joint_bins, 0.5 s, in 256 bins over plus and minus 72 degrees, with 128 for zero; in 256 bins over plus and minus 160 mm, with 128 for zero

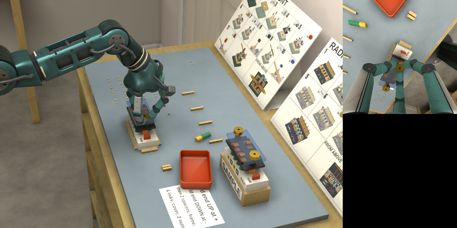R joints 20 15 88 -7 -64 -169, 506 -168 943, 0 0 -100, -87 50 0, 19, tips 0 -18 152, 15 8 152, -16 9 152. Torso joints 835. Base. Camera -174 -954 1737, 56 57 -61, 72 -69 2

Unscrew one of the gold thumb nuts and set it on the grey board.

122 132 121 97 117 179 48 128 123 129 134 131 129 123 131 129 128 128 128 128
